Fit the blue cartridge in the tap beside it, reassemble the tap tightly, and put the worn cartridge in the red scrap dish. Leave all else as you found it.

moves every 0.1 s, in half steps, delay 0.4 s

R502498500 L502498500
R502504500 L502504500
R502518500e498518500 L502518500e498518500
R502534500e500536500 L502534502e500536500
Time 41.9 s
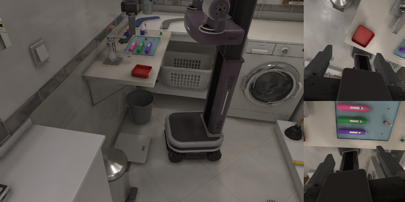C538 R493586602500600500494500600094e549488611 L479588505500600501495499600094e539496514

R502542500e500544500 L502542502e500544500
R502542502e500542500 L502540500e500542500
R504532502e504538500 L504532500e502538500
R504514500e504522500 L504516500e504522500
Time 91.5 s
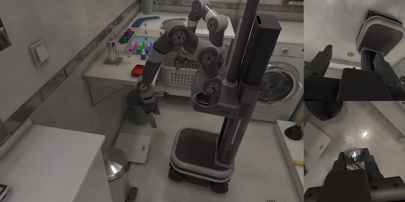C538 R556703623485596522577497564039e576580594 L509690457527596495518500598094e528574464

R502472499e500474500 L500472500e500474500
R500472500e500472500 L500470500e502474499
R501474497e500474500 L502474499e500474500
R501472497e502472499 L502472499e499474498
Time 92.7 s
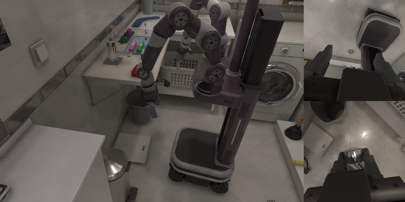C538 R556686623485596522577497564039e576564594 L509673457527596495518500598094e528558464

R500472500e502472499 L502472499e500474500
R502474499e501474502 L502476499e500476500
R502474499e501476502 L502476499e500476500
R502472499e501474497 L500472500e502474499
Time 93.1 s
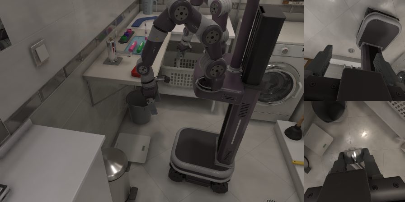C538 R556681623485596522577497564039e576558594 L509668457527596495518500598094e528552464

R502472499e501474497 L502472499e500474500
R502474499e500474500 L502474499e499474498
R500472500e500474500 L502474499e500474500
R500474500e500474500 L502474499e500476500
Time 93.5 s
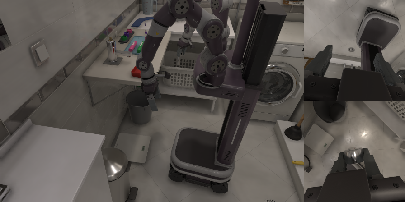C538 R556676623485596522577497564039e576553594 L509662457527596495518500598094e528547464

R501476497e501476502 L502476499e500476500
R501474497e500474500 L502474499e500476500
R502474499e500474500 L499474498e500476500
R502472499e502474499 L499474498e500476500
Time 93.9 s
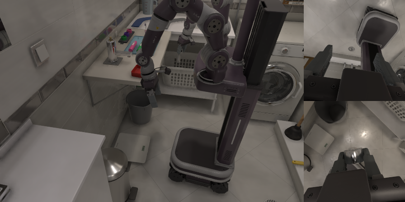C538 R556670623485596522577497564039e576547594 L509657457527596495518500598094e528541464

R502474499e502476499 L502476499e500476500
R502474499e502476499 L502474499e500476500
R502476499e501476502 L502476499e500476500
R502476499e501476502 L502476499e500476500
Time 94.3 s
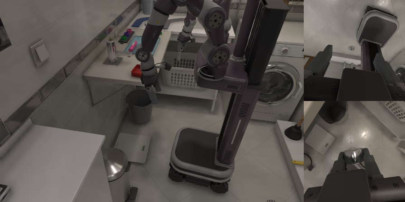C538 R556665623485596522577497564039e576542594 L509651457527596495518500598094e528536464

R502474499e500476500 L502476499e500476500
R500474500e500476500 L502474499e500476500
R502474499e502474499 L502474499e500474500
R502472499e502474499 L502472499e500474500
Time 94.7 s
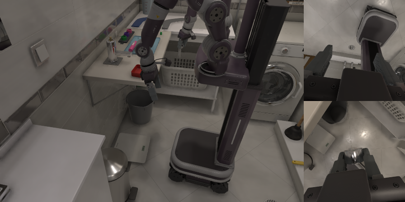C538 R556660623485596522577497564039e576537594 L509646457527596495518500598094e528531464

R502472499e500472500 L502474499e500474500
R501474497e500474500 L502474499e500476500
R501474497e500476500 L502474499e500476500
R502474499e500476500 L502474499e500476500
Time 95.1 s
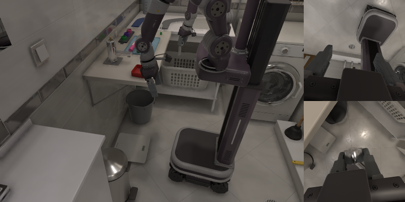C538 R556654623485596522577497564039e576530594 L509640457527596495518500598094e528524464

R502474499e500474500 L502474499e500476500
R502476499e500476500 L502476499e499476498
R500478500e499478503 L501480497e497478499
R500484500e496484506 L501486497e493484498
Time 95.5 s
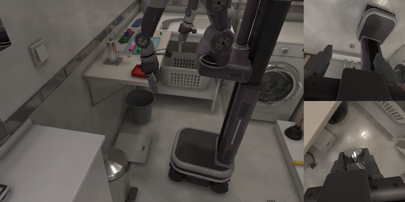C538 R556649623485596522577497564039e576526594 L509636457527596495518500598094e528520464

Re497492505 Le493490498
hold
hold
hold
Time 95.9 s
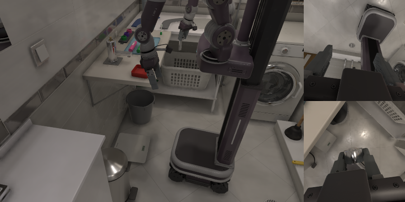C538 R556644623485596522577497564039e576521595 L509631457527596495518500598094e527514464

R493490492501496504500
R479482482504494507500
R457466466511488513500
R437452449515484520500
